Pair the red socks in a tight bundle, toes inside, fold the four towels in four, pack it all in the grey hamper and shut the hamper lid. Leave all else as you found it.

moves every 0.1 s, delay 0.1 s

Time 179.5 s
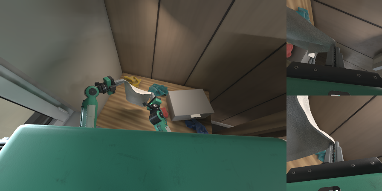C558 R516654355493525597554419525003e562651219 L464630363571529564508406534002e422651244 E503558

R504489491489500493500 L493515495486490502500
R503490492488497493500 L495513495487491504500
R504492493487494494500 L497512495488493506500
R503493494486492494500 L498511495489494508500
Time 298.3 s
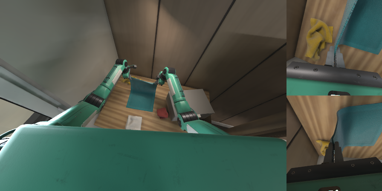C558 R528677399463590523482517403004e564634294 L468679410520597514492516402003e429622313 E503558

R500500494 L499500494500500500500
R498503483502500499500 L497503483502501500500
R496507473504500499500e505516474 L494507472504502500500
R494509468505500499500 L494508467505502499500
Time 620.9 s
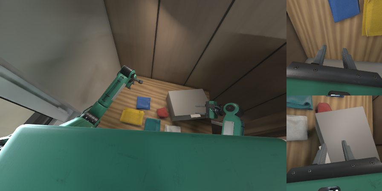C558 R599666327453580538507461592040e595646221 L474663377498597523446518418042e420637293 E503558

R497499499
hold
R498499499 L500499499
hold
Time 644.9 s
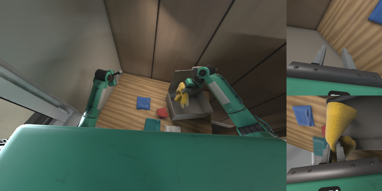C558 R576651355472596497596528510012e629617274 L444652384510582556520554418042e414645272 E503558

hold
R499498499
hold
R498498498
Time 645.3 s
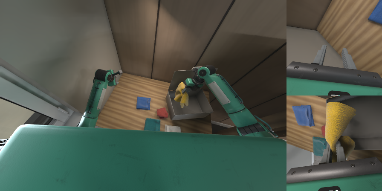C558 R576651355473596497596527510012e629617273 L444652384510582556520554418042e414645272 E503558

R498498498
hold
hold
hold
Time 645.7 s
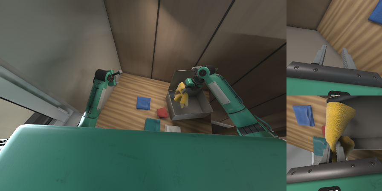C558 R576650355473596498596527510012e629617274 L444652384510582556520554418042e414645272 E503558

hold
hold
hold
hold
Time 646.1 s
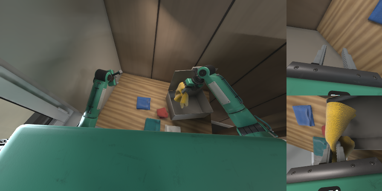C558 R576650355473596498596527510012e629617274 L444652384510582556520554418042e414645272 E503558

hold
hold
hold
hold
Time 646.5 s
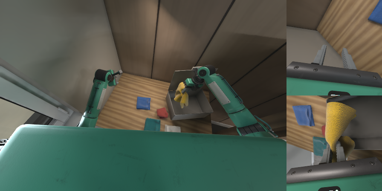C558 R576650355473596498596527510012e629617274 L444652384510582556520554418042e414645272 E503558

hold
hold
hold
hold
Re493507502
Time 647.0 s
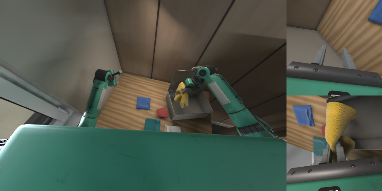C558 R576650355473596498596527510012e629617274 L444652384510582556520554418042e414645272 E503558

Re481519500
R498499499e471527499
Re466529500
Re464527501
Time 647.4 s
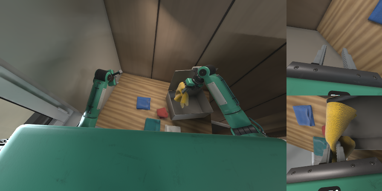C558 R576650355472596498596528510012e623623273 L444652384510582556520554418042e414645272 E503558

Re463525502
Re461523503
Re466518504
hold
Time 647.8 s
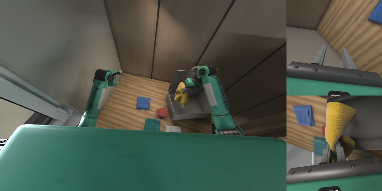C558 R576650355472596498596528510012e609634272 L444652384510582556520554418042e414645272 E503558

hold
hold
hold
hold
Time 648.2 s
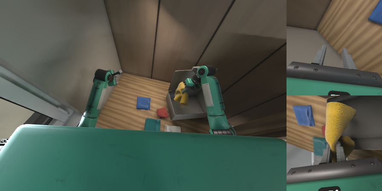C558 R576650355473596498596527510012e604636272 L444651384510582556520554418042e414645272 E503558

hold
hold
hold
hold
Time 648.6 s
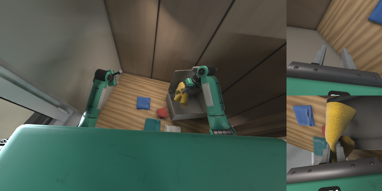C558 R576650355473596498596527510012e604636272 L444651384510582556520554418042e414645272 E503558

hold
hold
hold
hold
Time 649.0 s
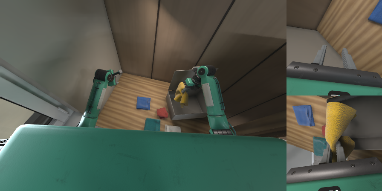C558 R576650355473596498596527510012e604636272 L444651384510582556520554418042e414645272 E503558

hold
R511508499504501495500e516495492
R521517500508501490500e533488483
R526523500510501488500e536486480
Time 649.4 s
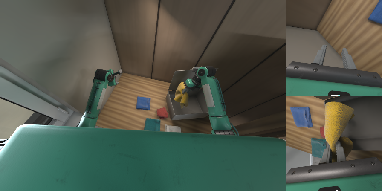C558 R579652355477597501597522510012e607635271 L444652384510582556520554418042e415645272 E503558

R524525500508501488500e524491483
R520527500505501488500
R517528501501501489500
R515529501499501489500
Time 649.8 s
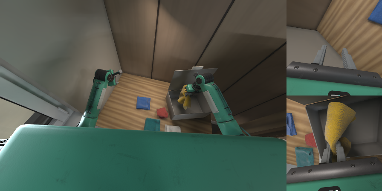C558 R587663356493599510599506510012e617632264 L444651384510582556520554418042e414645273 E503558

R515529501499501489500
R514527499497501490500
R513525499496501492500
R511523500495500493500
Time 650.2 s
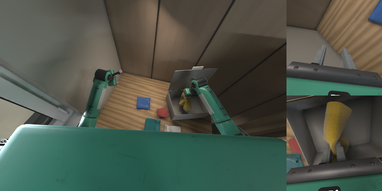C558 R594676357507600506599493509012e617632264 L444651384510582556520554418042e414645273 E503558

R510521500495500493500
R506513499
hold
hold
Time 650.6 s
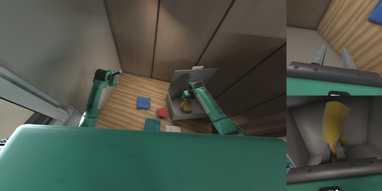C558 R597683357513599501599487509012e616632266 L444652384510582556520554418042e414645272 E503558

hold
R500498499500500499500
R499499500e492504501
Re479513498
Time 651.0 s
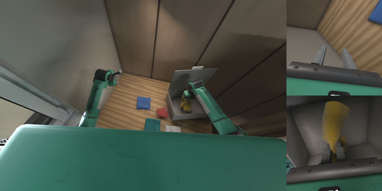C558 R597683357513599501599486509012e616632266 L444651384510582556520554418042e414645273 E503558

Re468521496
Re462522497
R499498499e460520499
Re459517500
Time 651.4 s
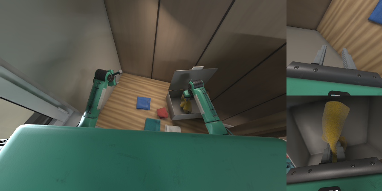C558 R597683357513599501599487509012e605639264 L444651384510582556520554418042e414645272 E503558

Re458515502
Re457512503
Re460509505
Re474505504
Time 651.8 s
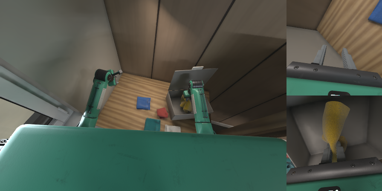C558 R597683357513599501599487509012e588645264 L444652384510582556520554418042e414645272 E503558

hold
hold
hold
hold
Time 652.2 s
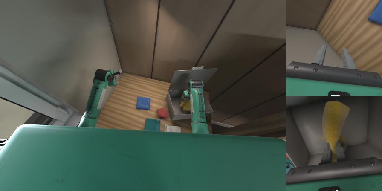C558 R597683357514599501599486509012e582647265 L444652384510582556520554418042e414645272 E503558

hold
hold
hold
hold
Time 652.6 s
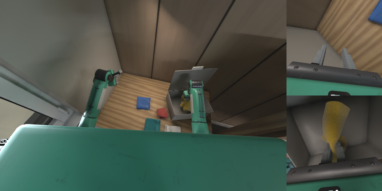C558 R597683357514599501599486509012e582647265 L444652384510582556520554418042e414645272 E503558

hold
hold
hold
hold
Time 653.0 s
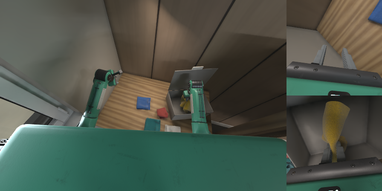C558 R597683357513599501599486509012e582647265 L444652384510582556520554418042e414645272 E503558

R515499500500499498500
R530499501500499497500
R536499502501500497500
R534499502
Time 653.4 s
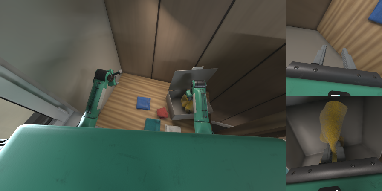C558 R605683358515599501598484510012e585646265 L444652384510582556520554418042e414645272 E503558

R530499502500500498500
R528499501500500498500
R525502501
R523505501
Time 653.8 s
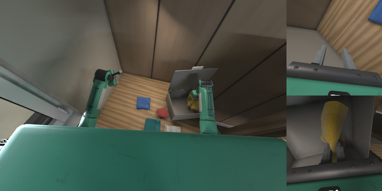C558 R617684359517599502598483510012e591644267 L444652384510582556520554418042e414645272 E503558

R515507500
R507508499500500498500
R495509499501500497500
R485510498501500497500
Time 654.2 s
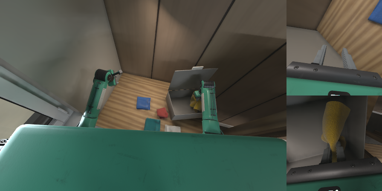C558 R622687360518598502598482510012e594642267 L444652384510582556520554418042e414645272 E503558

R479511497501500497500
R477510497
R476509497500500498500
R476508497500500499500
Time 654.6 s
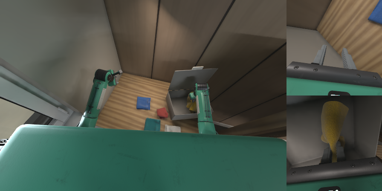C558 R614692359521598502597479509012e590645265 L444652384510582556520554418042e414645272 E503558

R475508497
R475507497500500501500
R474508497500500502500
R475509497500500503500
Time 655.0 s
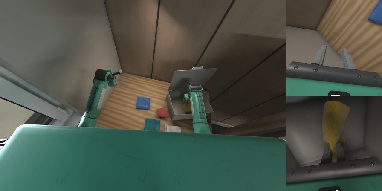C558 R604696358520598502598480510012e585646264 L444652384510582556520554418042e414645272 E503558

R476510496500500504500
R477511496499500505500
R478512497499500508500
R479513497499500511500
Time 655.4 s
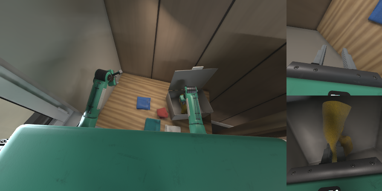C558 R594701357513599501599487510012e580648263 L444652384510582556520554418042e414645272 E503558

R481514497499500513500
R484513497499500513500
R490508499
hold
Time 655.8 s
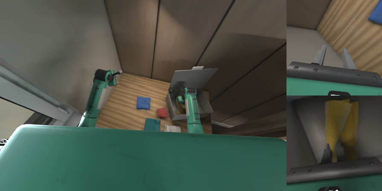C558 R587706356497600500599503510012e576648263 L444652384510582556520554418042e414645272 E503558

R499499499500500501500
R500499498500500502500
hold
R500499499
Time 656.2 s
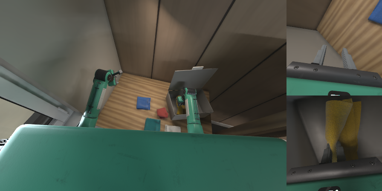C558 R587707356495600500599505510012e576648263 L444652384510582556520554418042e414645272 E503558

hold
hold
hold
R500500499
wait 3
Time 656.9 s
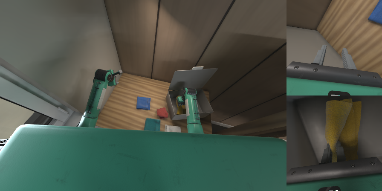C558 R587707356495600500599505510012e576648263 L444652384510582556520554418042e414645272 E503558

R495505500500500505500
R490511501499500510500
R487514501499500512500
R489513501499500512500
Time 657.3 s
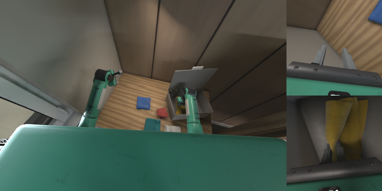C558 R584710357487599499599514510012e576648265 L444652384510582556520554418042e414645273 E503558

R490513500499500511500
R492511500499500510500
R492510500500500509500
R494508500500500508508
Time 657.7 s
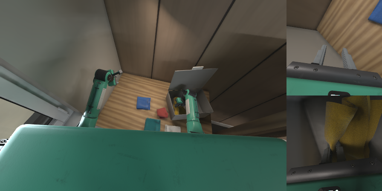C558 R580716357473596497596528510012e575647268 L444652384510582556520554418042e414645272 E503558

R495505500500500506500
R497502499500500503512
R499500499500500501500
R500499498500500500514
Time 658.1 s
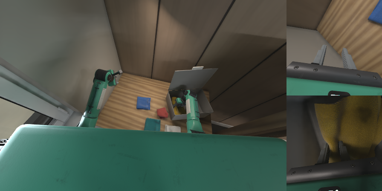C558 R579717358466594497594534510025e575646270 L444652384510582556520554418042e414645273 E503558

R500498499
R500498498500500500505
R501495498500500499500
R502492499500500498500
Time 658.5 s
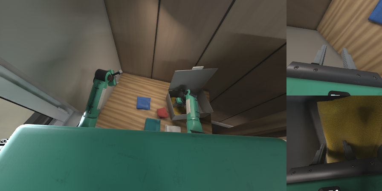C558 R578716358466594497594534510043e575646270 L444652384510582556520554418042e414645273 E503558

R503485499500500497500
R504479499500500497500e498501499
R504475499500500497500
R504473499500500496500
